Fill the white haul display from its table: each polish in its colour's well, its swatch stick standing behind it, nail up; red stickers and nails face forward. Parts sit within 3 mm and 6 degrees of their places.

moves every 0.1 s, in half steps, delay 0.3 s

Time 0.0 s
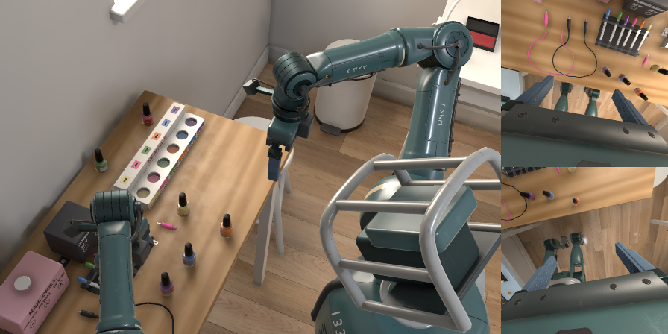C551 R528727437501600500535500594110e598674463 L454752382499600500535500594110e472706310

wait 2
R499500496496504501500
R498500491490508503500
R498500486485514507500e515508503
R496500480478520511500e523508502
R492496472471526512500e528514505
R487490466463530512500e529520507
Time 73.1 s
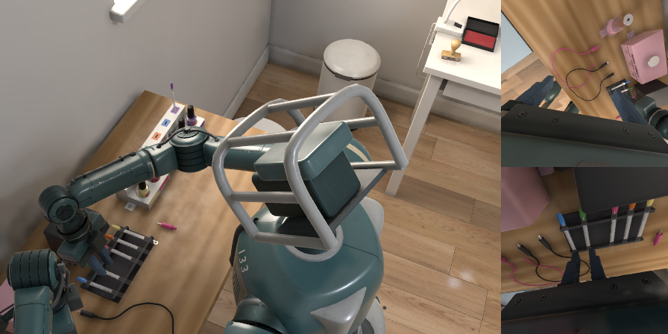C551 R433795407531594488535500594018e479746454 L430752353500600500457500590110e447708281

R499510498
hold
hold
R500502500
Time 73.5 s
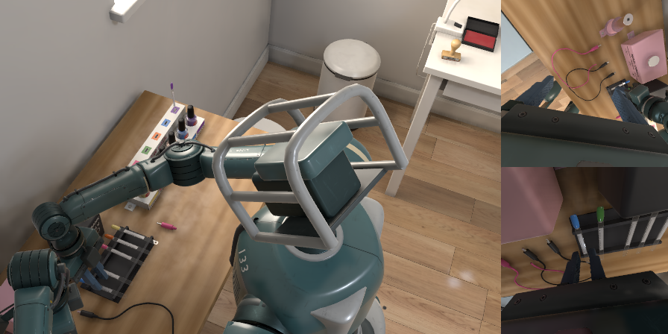C551 R431800402532594488535500594018e477747448 L430752353500600500457500590110e447708281

R501514502
R501526502
R498530501499500498500
R500528500
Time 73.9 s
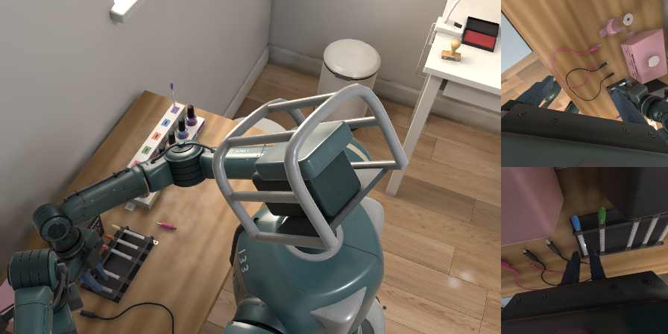C551 R431801402532594488535500594018e477748448 L430752353500600500457500590110e447708281

R500520500
R500510500
hold
hold
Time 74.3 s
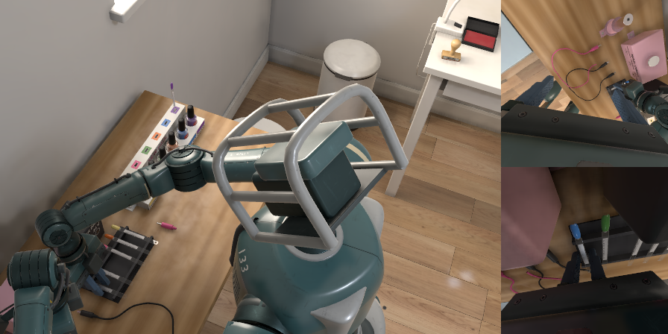C551 R431807402533594487535500594018e478750447 L430752353500600500457500590110e447708281

R500500500500500500490
hold
hold
hold
R500500500500500500497
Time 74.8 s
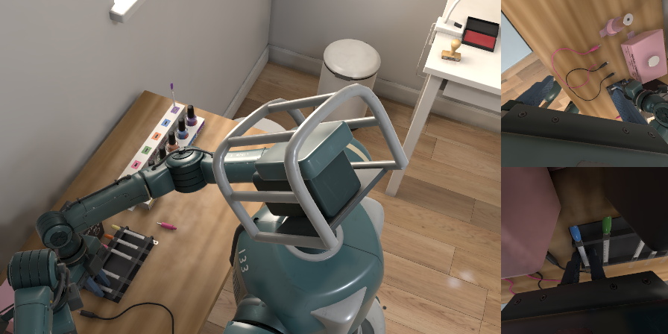C551 R431808402533594487535500594017e478751446 L430752353500600500457500590110e447708281

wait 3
R500482500
R501460504501500502500
R501432520504500505500e497466534
R502412540505500509500
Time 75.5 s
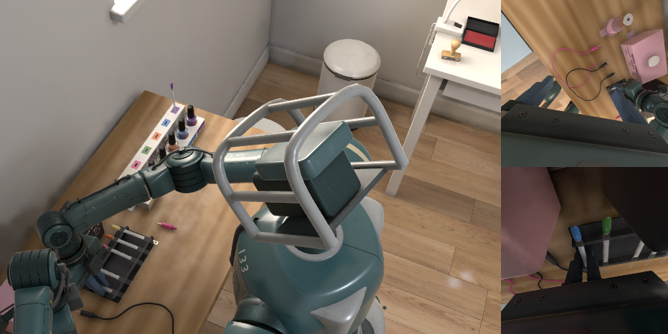C551 R431807402533594487535500594009e478751446 L430752353500600500457500590110e447708281

R504412570508500519500
R507426593510500531500e533458608
R511444610514500538500e553454623
R514456616517502543500e566460617
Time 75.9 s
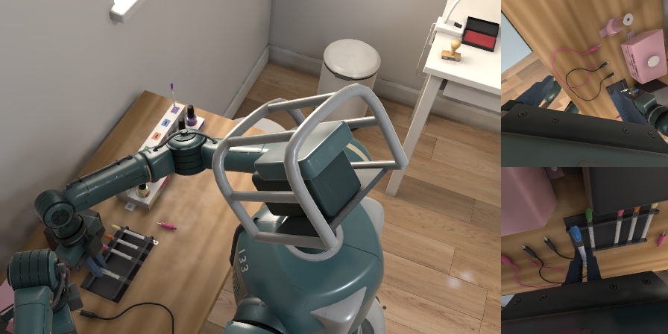C551 R432792408527596490535500594009e478745453 L430752353500600500457500590110e447708281

R516464619518502547500
R519470622518500547500
R522476623518500547500
R523478621520502549500
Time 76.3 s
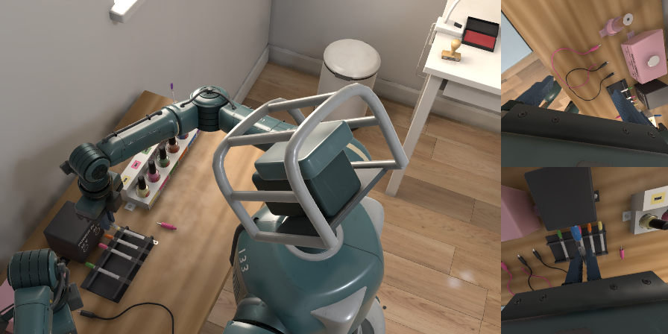C551 R434780432497600501537500593009e489736478 L430751353500600500457500590110e447708281

R526478622521502550500
R529478622521502550500
R530480623521502547500
R531484625521502547500
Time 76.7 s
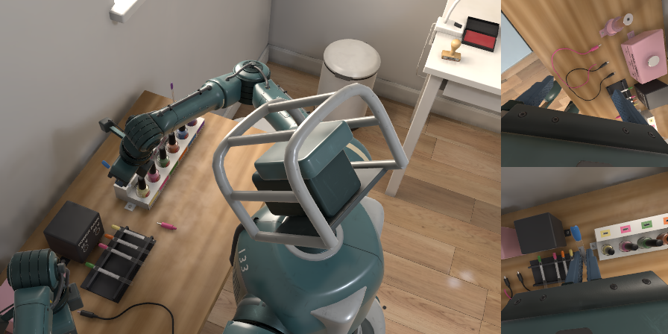C551 R439775458462591515537500593009e511734498 L430752353500600500457500590110e447708281

R533486624521502550500
R534488622521502550500
R534492622521502547500
R532502619518500540500
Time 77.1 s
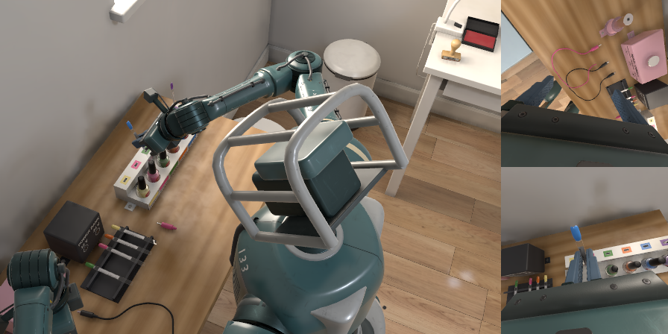C551 R445771485432568528538500592009e542734508 L430752353500600500457500590110e447708281

R525516604512498527500
R516526588507500515500
R507534562504500507500
R502536537
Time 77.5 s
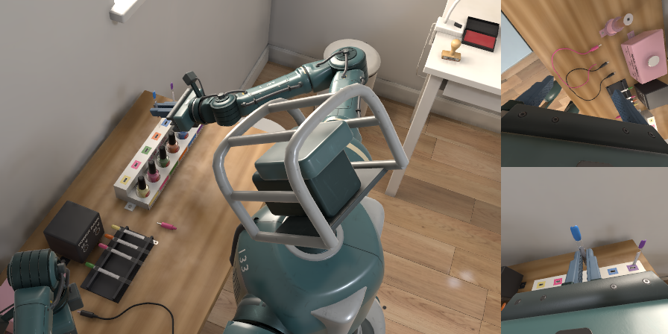C551 R453770511415539536539500592009e568729507 L430751353500600500457500590110e447708281

R501530517
R499520506
R500512500
hold
